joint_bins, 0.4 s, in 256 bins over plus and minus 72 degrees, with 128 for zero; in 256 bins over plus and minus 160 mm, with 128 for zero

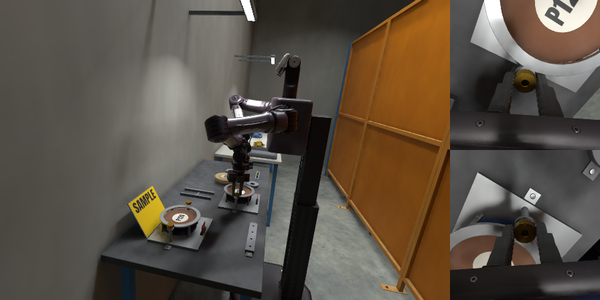R joints 98 15 -130 128 -55 -16 -111, 262 -78 100, 0 -1 -100, -81 -59 1, 27. L joints 83 35 -117 131 -69 -24 115, 263 122 101, 0 1 -100, -92 -38 0, 27. Torso joints 868. Base. Camera 135 1224 624, 18 -95 -25, -98 -20 7

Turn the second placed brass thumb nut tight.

118 135 136 126 119 124 207 0 134 124 120 128 135 129 44 0 131 128 128 128
